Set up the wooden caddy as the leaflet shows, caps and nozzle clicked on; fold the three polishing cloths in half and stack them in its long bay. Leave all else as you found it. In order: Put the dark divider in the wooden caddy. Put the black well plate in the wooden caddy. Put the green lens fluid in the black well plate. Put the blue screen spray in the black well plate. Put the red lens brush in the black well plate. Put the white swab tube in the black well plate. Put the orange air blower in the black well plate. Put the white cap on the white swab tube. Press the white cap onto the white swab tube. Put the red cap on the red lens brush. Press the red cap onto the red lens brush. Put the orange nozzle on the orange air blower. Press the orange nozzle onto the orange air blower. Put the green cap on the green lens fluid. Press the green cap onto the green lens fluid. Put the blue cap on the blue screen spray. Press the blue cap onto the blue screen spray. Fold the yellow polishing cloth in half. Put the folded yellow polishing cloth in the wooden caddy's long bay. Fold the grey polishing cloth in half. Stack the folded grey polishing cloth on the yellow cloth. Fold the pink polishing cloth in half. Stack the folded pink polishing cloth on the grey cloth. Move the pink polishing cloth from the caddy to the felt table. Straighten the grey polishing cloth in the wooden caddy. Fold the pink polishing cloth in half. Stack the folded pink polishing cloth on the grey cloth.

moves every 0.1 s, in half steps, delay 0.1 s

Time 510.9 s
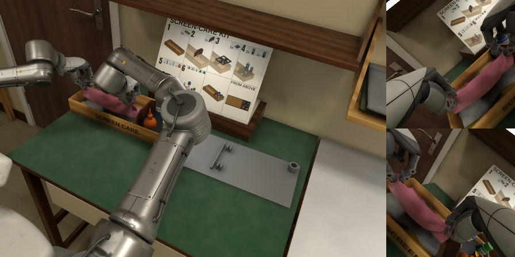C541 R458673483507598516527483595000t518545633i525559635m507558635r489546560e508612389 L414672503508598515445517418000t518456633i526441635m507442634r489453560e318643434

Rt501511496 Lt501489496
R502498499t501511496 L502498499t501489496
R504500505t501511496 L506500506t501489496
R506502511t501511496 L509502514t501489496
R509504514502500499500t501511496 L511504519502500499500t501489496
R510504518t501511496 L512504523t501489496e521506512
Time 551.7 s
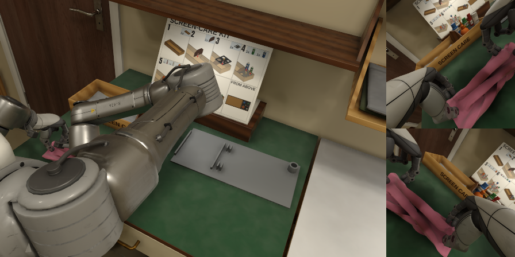C541 R447694426500600501524499597029t515527634i525572635m507572635r489543571e512594392 L403695445501600501447502415029t515474634i526429635m507429635r489457571e306611422

R503498503t499493500i500507500m500507500 L504498505t499508499i500493500m500493500
R503498501t498489499i500510500m500510500 Lt498510499i500490500m500490500
Rt498487499i500510500m500510500 Lt498513499i500489500m500489500
Rt499494500 Lt498511499
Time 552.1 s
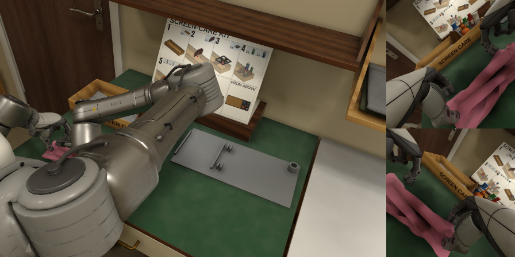C541 R448695428500600501524499597049t513517634i525582635m507582635r489543571e512594392 L403695446501600501447502415049t513484633i526419635m507419635r489457571e307611422

Rt500499500m500503500 Lt500502500
Lt501496501
Rt500502500 Lt501494501
hold
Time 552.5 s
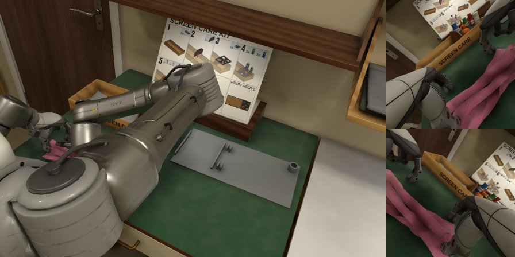C541 R448695427500600501524499597057t513514633i525587635m507587635r489543571e512594392 L403695446501600502447502415059t512488634i526413635m507413635r489457571e307611422

hold
Lt500499500
hold
R501492497 L501492497
R501480497 L501482497
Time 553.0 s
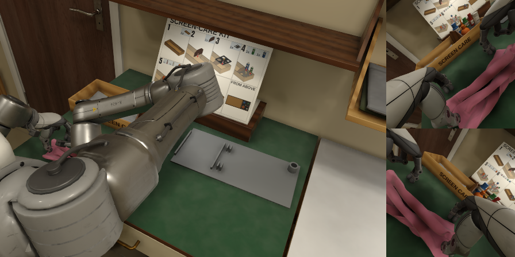C541 R448695427500600501524499597056t513515634i525587635m507587635r489543571e512594392 L403695446501600501447502415056t513486634i526413635m507413635r489457571e307611422

R499476492t500501500 L499476490t501496500i500504500m499504500
R497480484t500502500i500499500m500499500r500500499 L496480478t500498500i500501500m499501500
R495490480i500498500r500500501 L494488470t500498500i500501500m500501500r500500499e495494498
R497498480t501504500i500495500m500496500r500500501 L495498468t500498500i500502500m500502500r500500501
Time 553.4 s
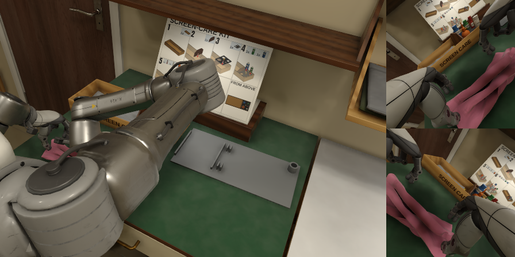C541 R447691426500600501524499597054t513516634i525587635m507586635r489543571e513591392 L403691444501600502447502415052t513483634i526415635m506415635r489457571e305609422

R498504484t500502500i500499500m500499500r500500499 L497506473498500501500t501496500i500505500m500505500
R498510488t500501500i500499500m500499500r500500499 L498510482t501496500i500505500m500505500r500500501
R499514492 L499512490t501496500
R501516496t500501500i500499500m500499500 L501514496t500499500i500501500r500500499
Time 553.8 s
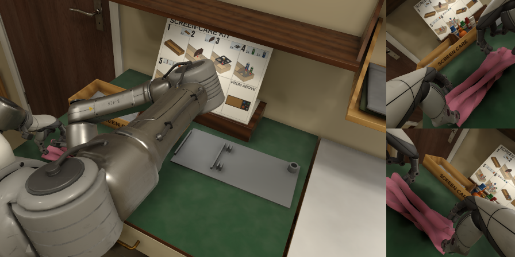C541 R446692423500600501524499597050t513518634i525584635m507584635r489543571e512593392 L402692439501600501447501415044t514480634i526419635m507419635r489457572e305610421

R501514497r500500501 L501514497i500501500m500501500
R501512497r500501500 L501510497
R501506497t500501500m500499500r500500499 L501506497t500499500i500501500m500501500r500500499
Rt500501500r500500498 Li500501500m500501500r500500498
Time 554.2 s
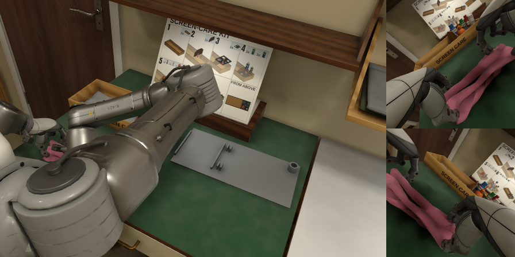C541 R446695423500600501524499597048t513519634i525583635m507584635r489544571e512595392 L402695439501600501447501415040t514478634i526421635m507421635r489457571e305613420

Li500501500m500501500
Rt500501500i500499500 Li500501500
Rr500500499 Lt500499500m500501500
R502500499 L500502500t500500501
R503500503t500500501i501500500r500500501 L501502504i500499500m500499500r500500501
R504502505t499496500i500504500m500504500r500500502 L505502507t499504500i500496500m500495500r500500502
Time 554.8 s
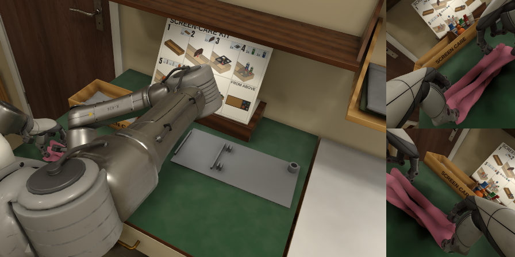C541 R446695423500600501524499597048t513519634i525583635m507583635r489543569e512595392 L402695439501600501447501415039t514477634i525422635m507422635r489457569e305613420

R505502507t500499500i500502500m500503500r500500503 L505502509t500502500
R505502507t500497500i500504501m500505501 L503502508t500501500i500497500m500497500
R506500506t500499500i500501501r500500501 L503502508i500499500
R506500506t499496500i500505500m500506501 L503502508t500503500i500497500m500497500
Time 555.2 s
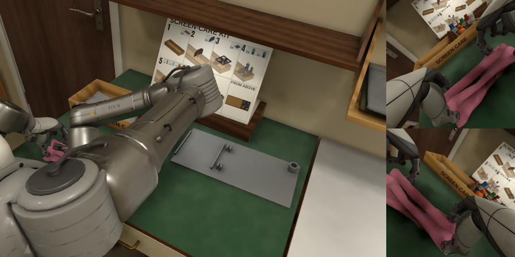C541 R447695424500600500524500597054t513515634i525585635m507585635r489543572e512595392 L402695441501600500447501415047t513482634i526418635m507418635r489457571e306612421

R507502508t500499500i500504500 L505502509t500500499i500498500m500498500
R505502509t499496500i500506500m500507501 L503502509t500502499i500497500m500497500
R505500507t500498500m500506501 L503502509m500499500
R505500507t499496499i500507499m500509500 L503500508t500502500i500496500m500496500
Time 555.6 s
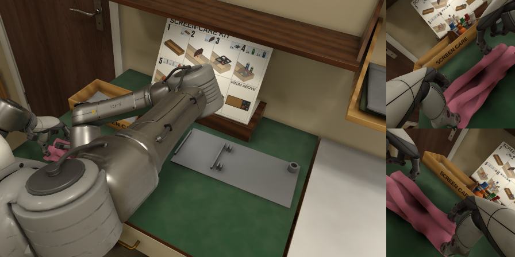C541 R448695426500600501524499597062t512511634i525589636m507588635r489543572e512595392 L403695442500600500447500415055t513486633i526416635m507415635r489457571e307612422

R505502507i500505499 L505500507t500499501i500498500m500498500
R505502507t499495500i500503500m500510500 L505500507t500502501i500496500m500496500
R504500505i500498500m500507500 L505500507t500499500i500499500m500499500
R505500507t499495500i500501500m499509500 L503500508t500501500i500496500m500496500
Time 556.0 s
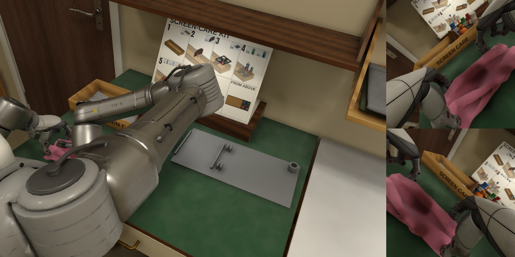C541 R448695427500600501524499597071t512507633i525595635m507594635r489543572e513594392 L404695444501600500447501415062t512490634i526413635m507412635r489457571e307612422

R505500507i500501500 L503500508t500499500i500498500m500498500
R506500506t499494499i500506500m499509500 L503500508t500502500i500495500m500495500
R506500504t499492499i500508500m500510500 L505500507t499506500i500493500m500493500
R503500503t498489499i500512500m500513500 L504500505t499509500i500490500m500490500e506496506
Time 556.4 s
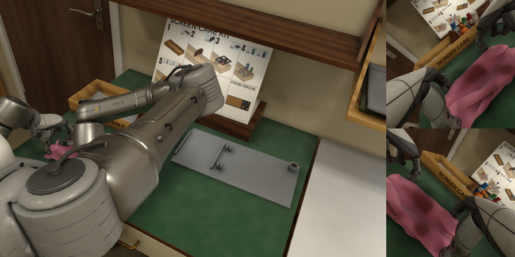C541 R449695429500600501524499597084t510500633i525598635m506603635r489543572e513594392 L404695446501600500447501415070t511494634i526408635m507407635r489457571e308612423

Rt498489499i500511500m500514499 Lt498512499i500489500m500489500
Rt499493500m500515499 Lt498515498i500489500m500489500
Rt500498500i500506499 L499500498t498517496i500491500m500489500
Rt500501501i500505499m500502500 Li500493500m500492500
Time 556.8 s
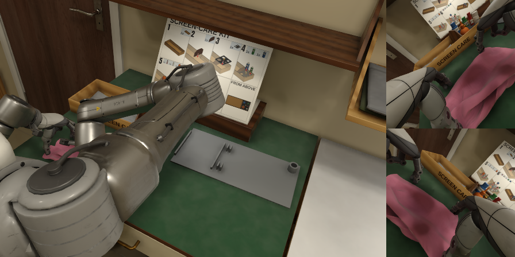C541 R449695430500600501524499597104t509488632i525610635m506618634r489543572e513594392 L405695447500600500447501415093t510504633i526395636m507395635r489457571e309611423

Rm500494501 Lt499506498i500496499m500495500
Ri500499500m500491501 Lt500498501m500497499
Ri500498501m500493501 Lt501495503m500498500
Rm501494501 Lm500499500
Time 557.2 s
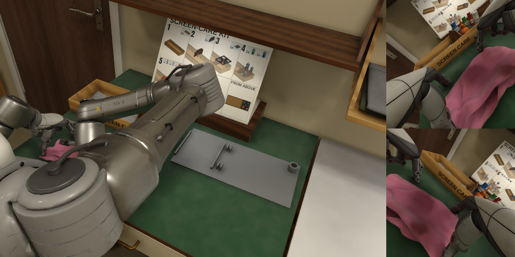C541 R449695430500600501524499597104t509490633i525613634m506616635r489543572e513594392 L405696447501600501447501415104t508515631i525392636m507387635r489457571e308612423

Lt500496502m500500501
Lm500501500
Rm500497500 Lt500497501
Lt500497501
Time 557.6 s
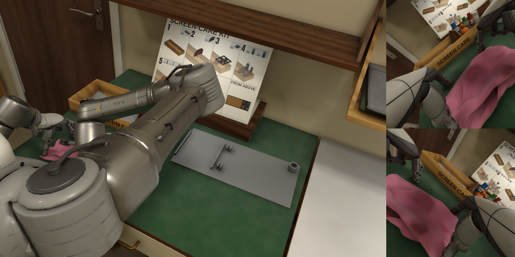C541 R449695430500600501524499597104t509490633i525613635m507613635r489543572e513594392 L405696447501600501447501415104t509511633i525392636m507387636r489457571e308612423

hold
Rm500499501 Lt500497501
Rm500500501 L501498497i500496499m500501500
L501490496t501496501i500499499m500504500
L499480492t500495501i500498499m500502500
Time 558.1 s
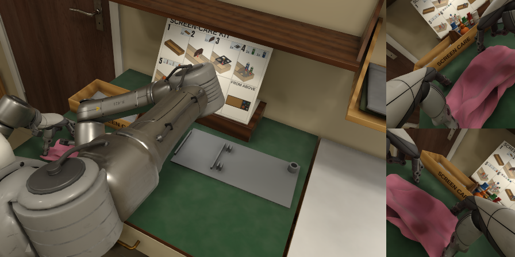C541 R449695430500600501524499597104t509490633i525613635m507612636r489543572e513594392 L405695447501600501447501415104t509510633i525391636m507388635r489457571e308611423

L496476489t500499500i500499500
Rm499501500 L495476487t500498500i500501500m500502500
L497482486t501495500i500506500m500506500
L498488488t501491500i500509500m500509500
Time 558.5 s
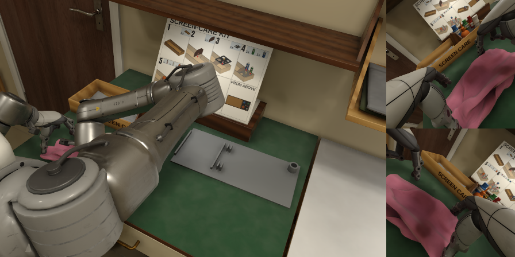C541 R449695430500600501524499597104t509489633i525613635m507612636r489543572e513594392 L404691445501600501447501415100t509506634i525390635m507390635r489457571e307609423

L497492486t502490500i500510500m500511500
Rm500501500 L495496487t502490500i500510500m500511500
L495500487t502490500i500511500m500511500
L498502488t502490500i500511500m500511500
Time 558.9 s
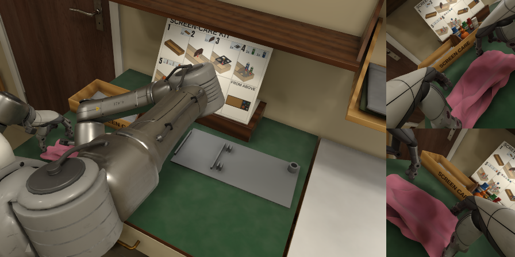C541 R449695430500600501524499597104t509489633i525613635m507612636r489543572e513594392 L403690443501600501447501415076t511495634i525403636m507403635r489457571e306609422

L499504490t502490500i500511500m500511500
Rm500502499 L499506492t500499500i500501500m500501500
L500508494i500501500m500501500
L501510496t500501500i500502500m500503500
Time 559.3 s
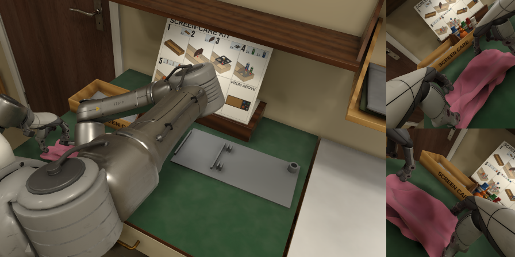C541 R449695430500600501524499597104t509489633i525613635m507612635r489543572e513594392 L402691441501600501447501415053t513484634i525415636m507414635r489457571e305610421

L501512497t501496500i500505500m500505500
L499514498
L499512498t500498500i500501500
L501510497t500493499i500504499m500504499r500500499
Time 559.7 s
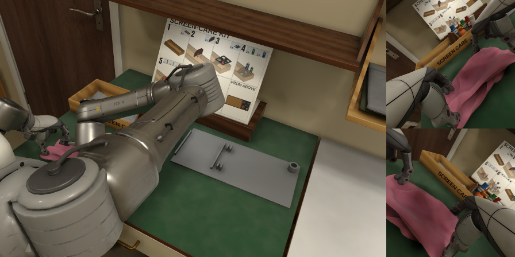C541 R449695430500600501524499597104t509490633i525613635m507613635r489543572e513594392 L402694441501600501447501415049t513483634i525417636m507417635r489457571e305612421

Rm500500501 L501506497t501488499i500507499m500507499r500500497
Lt501486498i500508499m500507498
Lt500491499r500500497
Lt500496500i500503500m500503500r500500497
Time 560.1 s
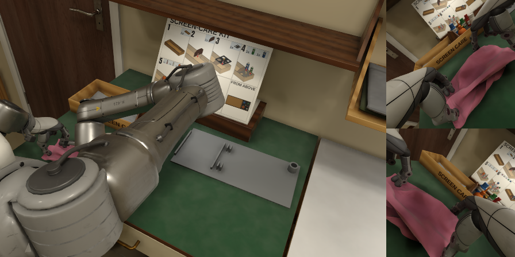C541 R449695430500600501524499597104t509490633i525613635m507613635r489543572e513594392 L402695441501600501447501415031t515472633i525425635m507424634r489457568e306613421

Lt499501500r500500497
Lt499502500r500500497
L502500499
Rm500499500 L503500503t499504501i500498501m500498501r500500501
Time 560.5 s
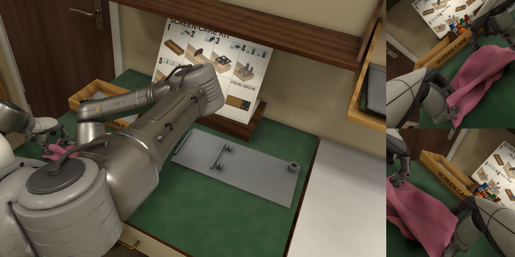C541 R449695430500600501524499597104t509490633i525613635m507613636r489543572e513594392 L402695441501600501447501415029t515471633i525426635m507426634r489456564e306613421

L503498508t499505501i500496501m500496501r500500505e506496506
L503500508t499508501i500491501m500492501r500501506e507494508
L503500508t499503501i500496500m500496501r500500505
L502500506t499506501i500494500m500494501
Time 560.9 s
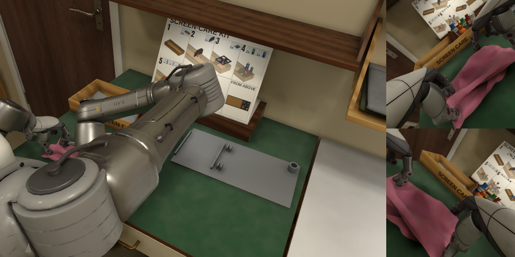C541 R449695430500600501524499597104t509490633i525613635m507613635r489543572e513594392 L403695442501600501447501415036t514476634i525423636m507423635r489457569e306612422

Rm500499500 L502500506t499503500m500497500
L504500505t499507500i500495500m500493500
L505500507t500503500i501500500m500496500
L505500507t499505500i500498500m500494500
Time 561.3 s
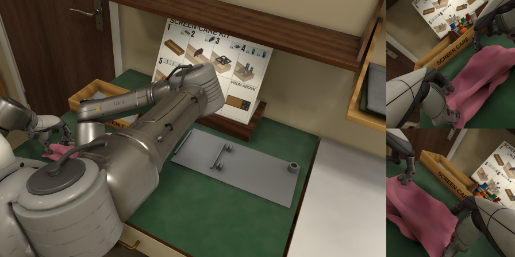C541 R449695430500600501524499597104t509490633i525613635m507613635r489543572e513594392 L403695444501600501447501415049t513482634i525417635m507417635r489457571e307612422

L504500505m500495500
L504500505t499506499i500494500m500492500
L502500506t499504500i500497500m500495501
L502500506t499506500i500494500m500493501
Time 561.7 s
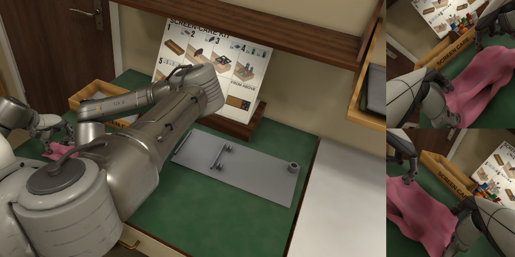C541 R449695430500600501524499597104t509490633i525613635m507613635r489543572e513594392 L404695445501600501447501415059t512487634i526414635m507411635r489457571e308612423

L504500505i500495500
L505500507t499506500i500493500m500491500
L505500507i500497500m500493500
L503500508t499506499i500496500m499491500
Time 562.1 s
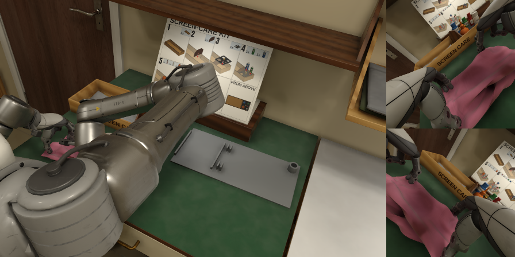C541 R449695430500600501524499597104t509490633i525613635m507613635r489543572e513594392 L405695447501600501447501415071t511493634i526407636m507406635r489457571e308612423

L502498506t499505499i500497500m499493500
L502498506t499507499i500493500m499490500
L504500505t499508500i500492500m500488500
Lt499508500i500490500m500486499
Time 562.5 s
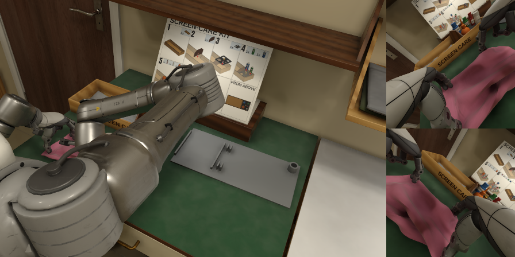C541 R449695430500600501524499597104t509490633i525613635m507613635r489543572e513594392 L405695448501600501447501415084t510500633i526402636m506397635r489457571e309612424

Lt499508500i500490500m500484498
Rm500498500 Lt499509499i500492500m501483498
Lt499507498m501497500
Lm500506501
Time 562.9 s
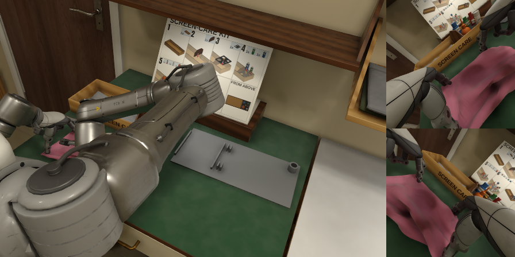C541 R449695430500600501524499597104t509490633i525613635m507612635r489543572e513594392 L405695449501600501447501415104t509510633i526389635m507379633r489457571e309612424

Lm500509502
Lt500500501
Rm501500500 Lt500498501
Lt500497501
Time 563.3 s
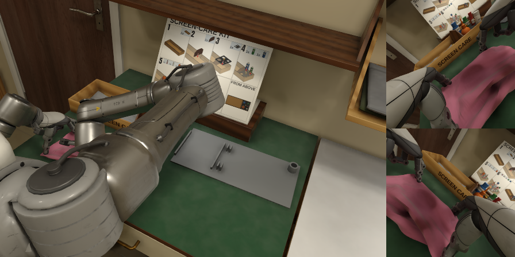C541 R449695430500600501524499597104t509490633i525613635m507612635r489543572e513594392 L405695449501600501447501415104t508512632i526390636m507387635r489457571e309612424

R502496499496500501500 L502496499497500503500t500497501m500502500
R503494501490500501500m500500501 L503492501491500505500
R504492505486500503500 L503490503487500507500
R505490507487500505500t500503501i500498501m499498501 L504490505488500508500t500497501m500502500
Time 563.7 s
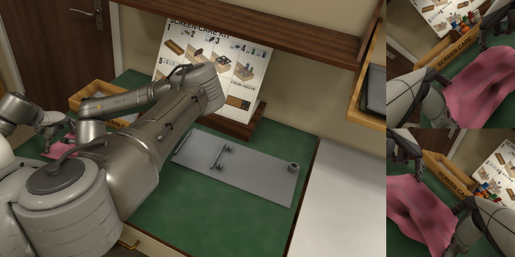C541 R449695430500600496524504597104t509490633i525613635m508612635r489543572e514592392 L405695449499600497447497415104t509509633i526391636m507388635r489457571e311609426

R505494509489500504500t500505501i500497501m499499500 L505492509492500507500i500499500m500501500
R506498511t500508502i500496501m499498500r500500497 L508496510t500493502m500503501r500500499
R506500511t500502500i500499500m500500499r500500499 L508498510498500501500t500499500i500498499m500501500r500500501
R508500512t500502500i500499500m500498500r500500501 L506500511t500497500i500502500m500504500
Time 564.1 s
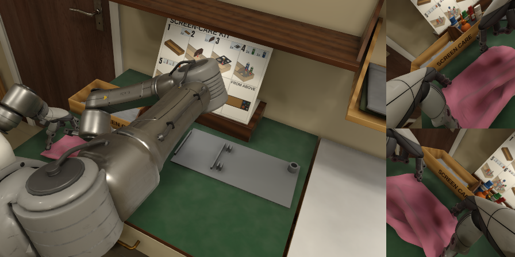C541 R450694432498599490523510597096t510496635i525607636m507607636r489543570e514591392 L406694451495600492447490415098t509505635i526390636m507391636r489457571e313607428

R508500512498500501500t500502499i500501499m500497500r500500502 L507500513498500501500t500499499i500504500m500504500r500500501
R508500512i500502498m500496500r500500501 L508498512t500497499i500505500m500505500e515490512
R507500513498502501500t501503500i500500498m500496500 L508498512t501497500i500504500m500504500e515490512
R506502511t500501500i500505498m500499500 L506500511t501496500i500504500m500504500e512494509
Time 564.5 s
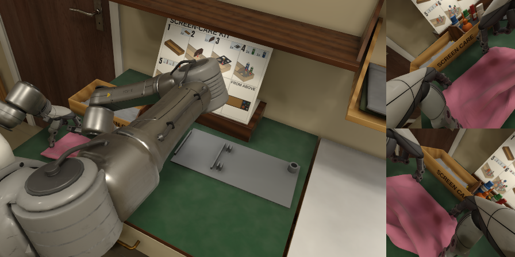C541 R451694435497599490523511597088t510498634i525601638m507604635r489543572e515591391 L408694454495599491447489416090t510502634i526395636m507397635r489457572e315605430

R506502511498500501500t500506501i500507498m500497500r500500498 L506498511498500501500t501495500i500504500m500504500e511500507
R508500510t500502500i500506499r500500499 L506498511i500504500m500504500
R508500512498500501500t501503500i500499499m500496500 L508498512499500503500t501496500i500504500m500504500
R507500513t500502499i500494499m500495500r500500501 L508498512t501495500i500504500m500504500
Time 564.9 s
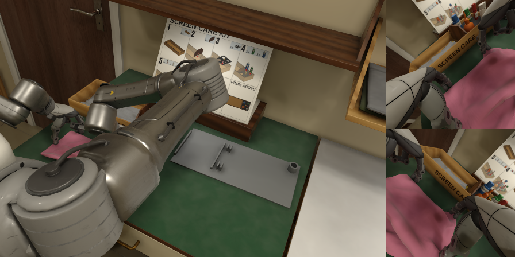C541 R452694437497599489523512597085t511502634i525606636m507600635r489543570e515591391 L409694456494599490447488416080t511497634i525399636m507401635r489457572e316605431

R507502513498500501500t500503500i500492499m500495500 L506498511t501495500i500504500m500505500
R506500511498500501500t501504500i500491500m500496500 L506498511500500500500t501495500i500504500m500504500
R508500510498500501500t501505500i500495500m500497500 L506498511498500501500t501495500i500504500m500505500
R508500510498500501500i500495500m500497501 L508498510t501495500i500504500m500504500
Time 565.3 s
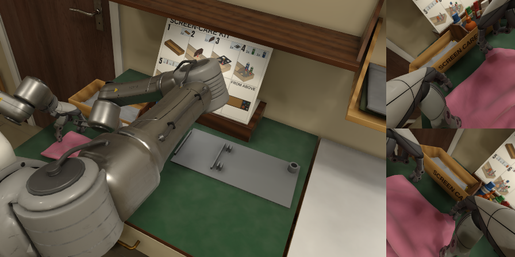C541 R454694441497599487523513596072t511505634i525596635m507592635r489543571e515591391 L410694459493599489448487416068t512491634i525405636m507408635r489457572e319605432

R508500510498500501500t501504500i500496500m500496501 L508498510t501496500i500504500m500505500
R506500511498500501500t501504500i500495500m500497501 L506498511t501496500i500504500m500504500
R506500511498500501500t501505500i500495500m500497500 L507498513498500501500t501496500i500505500m500505500
R507500513t501505500i500495500m500498500 L506498511t501496500i500505500m500504500
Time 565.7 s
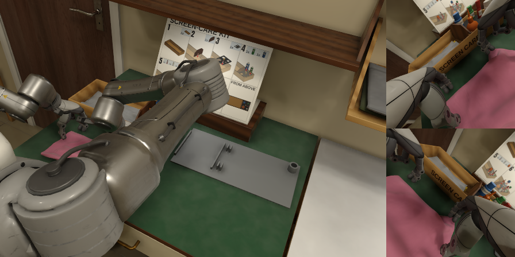C541 R455694443497599486523515596060t512511634i525590635m507584635r489543571e515591391 L411694462493599488448486416058t513486634i525410636m507413635r489457572e321604433

R506500511498500501500t501505500i500495500m500498500 L506498511t501496500i500505500m500504500
R508500510t501504500i500495500 L506500511501500502500t501496500i500505500m500503500
R506500506t501504500i500496500 L506498506t500499500i500501500m500501500
Rt500501500i500499500 Lt500495500i500503500m500503500r500500497
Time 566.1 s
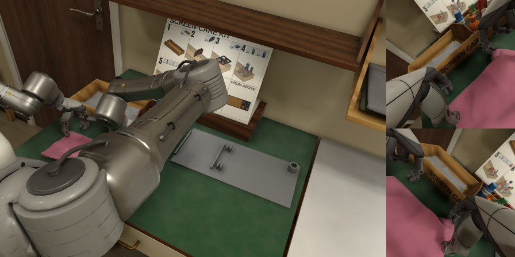C541 R456694446496599485523516596049t513516634i525583635m507581635r489543571e515591391 L412694464492599487448485416047t513481634i525417636m507418635r489457572e322604434

Rt500505500i500498500m500498500r500500498 L501498497500500500500t500495500
Rt500505500i500497500m500497500r500500497 Lt500495500i500503500r500500497
Rr500500497 L499498498t500501500r500500502
R499496496t500500501i501500500m500502501r500500502 L499496498502500499500t500501500m500501500
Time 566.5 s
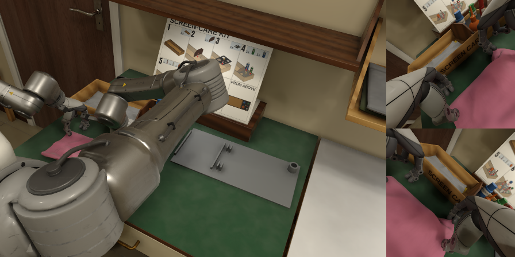C541 R456694446496599485523516596042t514521634i525580635m507578635r489543569e515591391 L413694464492599487448485416040t514476634i525419636m507420635r489457569e322604434

R499494496504500499500t500499500i500501500m500504501 L499490496504500499500i500502500
R498490494506500498500 L499486492505500496500
R497488492508500499500 L498484488505500496500
R499490492510500499500 L495488485507500495500
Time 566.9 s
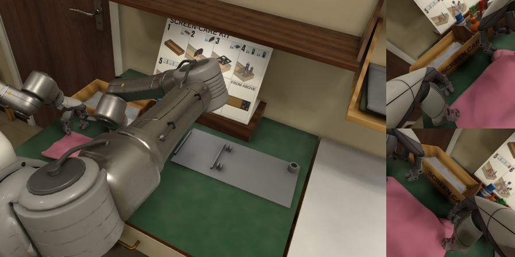C541 R456693446497599487523513596044t514521634i525581635m507582635r489543571e515590391 L412693464494599489447488416040t514478634i525421636m507421635r489457571e320604433

R499494492510500499500 L491492482509500495500
R497498492511500496500 L489496474511500494500
R497500491511500496500m500499500 L488498472511500494500e479512484
R497502491510500499500 L491504475509500495500
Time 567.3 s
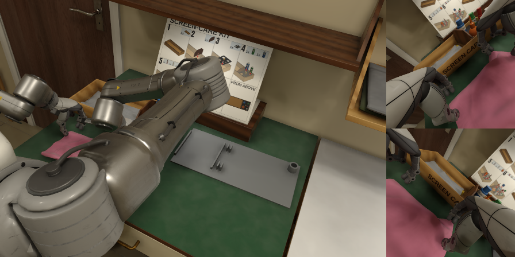C541 R455692445499600495523505597045t514521634i525581635m507582635r489543571e515590392 L410691460498600496447495415040t514478634i525421636m507421635r489457571e315606429

R497502492508500499500 L493506481507500495500
R500506494 L497508486
R501508496502500499500 L497512491502500499500
R501510497 L500512494502500499500
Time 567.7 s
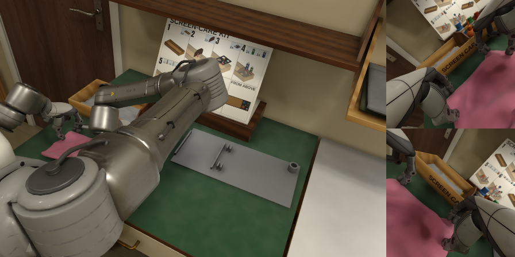C541 R455693444500600500523500597044t514521634i525581635m507581635r489543571e515591392 L409692457500600500447500415040t514478634i525421636m507421635r489457571e313608428

R501508497502500499500 L501510496
R501506496 L501508496
R501504496 L501504496
Rm500501500
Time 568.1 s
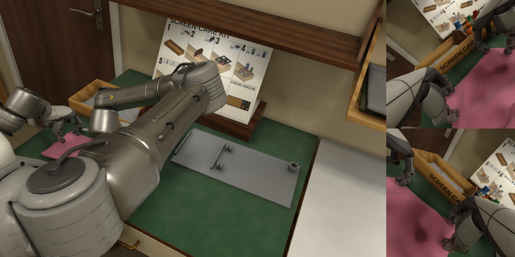C541 R455695444500600501523499597044t514521634i525581635m507581635r489543571e514593392 L409695457501600501447501415040t514478634i525421636m507421635r489457571e313611427

Rt500499500 Lm500499500
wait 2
Rt500502500i500498500m500499500 Lt500498500i500502500m500502500
Rt500504500m500498500r500500499 Lt500497500m500501500r500500499
Rt500506500i500497500r500500497 Lt500495499i500503499m500502499r500500497
Rm500498500 Lt500495499i500504499m500503499
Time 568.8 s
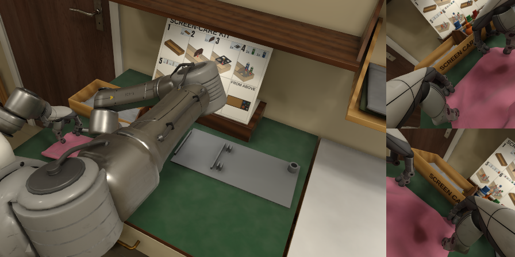C541 R455695444500600501523499597040t514523634i525581635m507579635r489544570e514593392 L409695457501600501447501415037t514475634i525423635m507422635r489457570e313611427

Rt500505499i500496499m500497499r500500497 Lr500500497
Rt500504499i500495499r500500497 Lt500498500r500500497
Rm500497500r500500497 Lt500498500r500500497
Rt500502500i500497500r500501497 Lt500498500r500499497
